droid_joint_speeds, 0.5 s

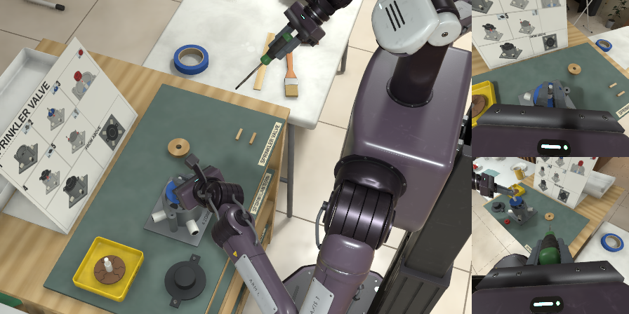R joints 120 124 -119 127 -58 17 -127, 384 -339 272, 54 55 -64, 71 -70 0, 29. L joints 1 35 -34 120 -14 -45 -141, 491 55 162, 70 -39 -60, -49 -87 0, 9. Torso joints 817. Base. Camera 91 801 1434, 19 -55 -81, -94 -35 1

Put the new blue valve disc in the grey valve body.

[0.00, 0.00, 0.00, 0.00, 0.00, 0.00, 0.00, 1.00, -0.01, 0.01, -0.03, -0.04, 0.06, 0.05, -0.03, 1.00, 0.000, 0.000, 0.000, 0.000]
